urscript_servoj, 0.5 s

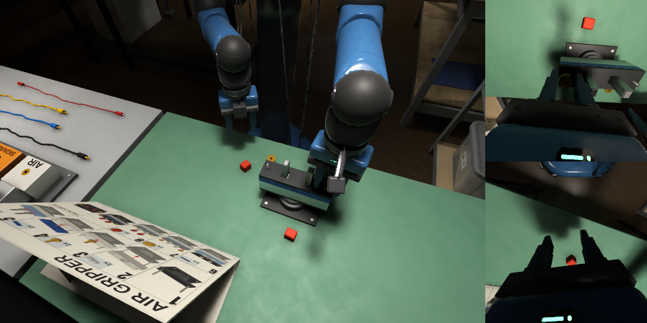R joints -21 -1 103 0 -102 9, 410 -91 914, 0 0 -100, -20 98 0, 53. L joints -10 33 64 0 -97 165, 621 118 969, 0 0 -100, -42 -91 0, 32. Torso joints 807. Base. Camera 913 6 1433, -59 -13 -80, -10 99 -8
servoj([-0.3608, -0.0095, 1.7890, 0.0007, -1.7779, 0.1638]) # right
rq_move(110) # right
servoj([-0.1770, 0.5782, 1.1230, 0.0042, -1.6982, 2.8814]) # left
rq_move(167) # left
set_torso([0.807])
set_base([0.000, 0.000, 0.0000])

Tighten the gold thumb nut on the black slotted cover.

servoj([-0.3608, -0.0105, 1.7905, 0.0008, -1.7780, 0.1638]) # right
servoj([-0.1777, 0.5759, 1.1284, 0.0041, -1.7011, 2.8846]) # left
rq_move(219) # left
set_base([0.000, 0.000, 0.0001])
